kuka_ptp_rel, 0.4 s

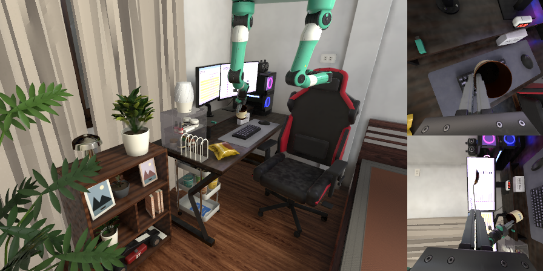R joints 45 -24 121 -93 97 12, 254 -113 1187, 62 78 -6, -11 1 -99, 2. L joints -2 -19 94 -17 -50 -109, 257 244 894, 44 21 -87, 81 -52 28, 5. Torso joints 503. Base. Camera -1429 -136 1368, 86 34 -37, 37 -93 1

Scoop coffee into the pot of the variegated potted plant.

R: GRIP(0.3)
L: PTP_REL {A1 -8.75, A2 2.24, A3 3.07, A4 -0.88, A5 0.59, A6 -5.34}
L: GRIP(3.4)
